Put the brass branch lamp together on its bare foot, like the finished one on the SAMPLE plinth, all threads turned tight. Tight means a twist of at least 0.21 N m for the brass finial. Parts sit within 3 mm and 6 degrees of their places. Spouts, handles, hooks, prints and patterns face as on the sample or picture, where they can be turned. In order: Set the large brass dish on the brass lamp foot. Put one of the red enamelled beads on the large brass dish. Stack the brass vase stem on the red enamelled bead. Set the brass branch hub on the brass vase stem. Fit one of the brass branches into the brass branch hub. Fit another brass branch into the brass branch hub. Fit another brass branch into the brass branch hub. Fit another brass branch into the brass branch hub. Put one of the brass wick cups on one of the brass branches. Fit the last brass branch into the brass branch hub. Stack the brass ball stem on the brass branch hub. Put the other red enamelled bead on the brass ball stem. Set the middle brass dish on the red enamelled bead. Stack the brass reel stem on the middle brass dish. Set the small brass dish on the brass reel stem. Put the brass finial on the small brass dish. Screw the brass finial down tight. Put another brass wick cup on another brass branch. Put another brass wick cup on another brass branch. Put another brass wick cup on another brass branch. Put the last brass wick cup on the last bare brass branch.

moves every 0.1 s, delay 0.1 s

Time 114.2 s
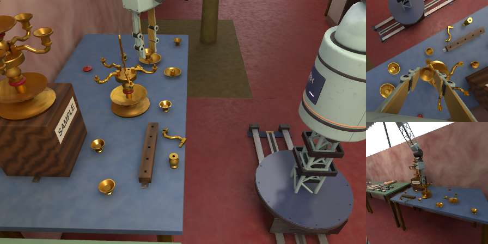C542 R465629504500600500439500421050e535450493

R500500500
hold
hold
R506500496
R511501491
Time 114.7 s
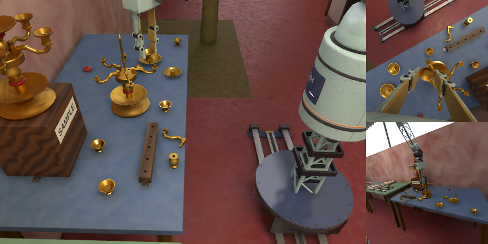C542 R465629504500600500439500421050e535450493

R515501488
R516502487
R510505491
R503508497
R500508500
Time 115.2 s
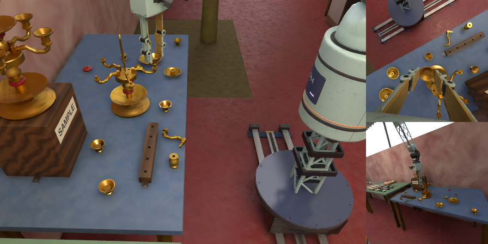C542 R472631498499600500439500421050e537447490

R500506500
R500502500
hold
hold
R500502500
R500504500
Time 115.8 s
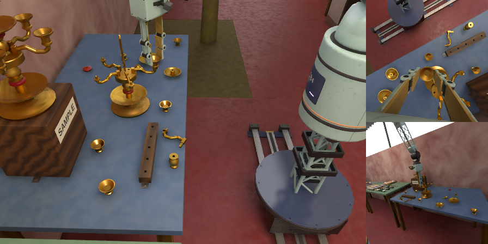C542 R472633499500600500439500421050e535449490

R500504500
R500503500
hold
hold
hold
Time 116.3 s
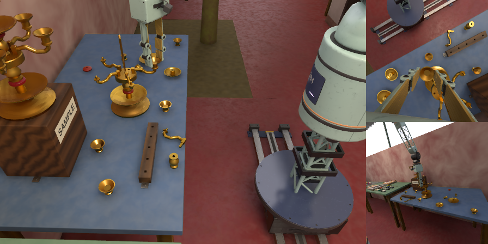C542 R472635499500600500439500421050e534450490

hold
R500500500500500500518
hold
hold
hold
hold
